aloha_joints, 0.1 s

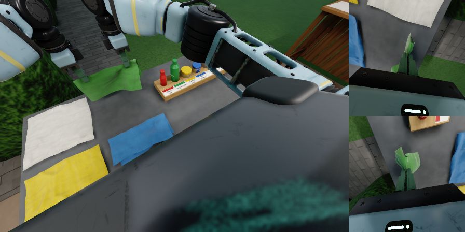R joints 117 5 -79 44 82 -97 -53, 658 -86 961, 0 0 -100, -100 -2 0, 2. L joints 118 6 -82 47 85 -96 -49, 653 82 961, 0 -1 -100, 100 2 0, 2. Torso joints 398. Base. Head -31 61. Camera 173 -34 1284, 42 -25 -87, -52 -85 0
[2.064, 0.106, -1.436, 0.812, 1.490, -1.672, -0.850, 0.02, 2.047, 0.090, -1.383, 0.766, 1.437, -1.695, -0.925, 0.02, 0.398, 0.000, 0.000, 0.000, -0.546, 1.061]

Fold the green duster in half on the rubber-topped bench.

[2.064, 0.106, -1.436, 0.812, 1.490, -1.672, -0.850, 0.00, 2.047, 0.090, -1.384, 0.766, 1.436, -1.695, -0.925, 0.04, 0.398, 0.000, 0.000, 0.000, -0.546, 1.061]
